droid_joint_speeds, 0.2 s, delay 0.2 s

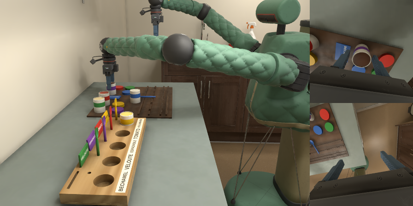R joints 133 46 -109 103 -60 97 -126, 703 -233 294, 0 0 -100, 0 -100 0, 110. L joints 106 22 -105 74 107 -85 50, 932 52 58, 0 0 -100, 0 -100 0, 66. Torso joints 476. Base. Camera 596 1368 429, 7 -94 -34, -100 -7 -1

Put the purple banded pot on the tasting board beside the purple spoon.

[0.00, 0.00, 0.00, 0.00, 0.00, 0.00, 0.00, 0.00, 0.00, 0.00, 0.00, 0.00, 0.00, 0.00, 0.00, 0.58, 0.000, 0.000, 0.000, 0.00]
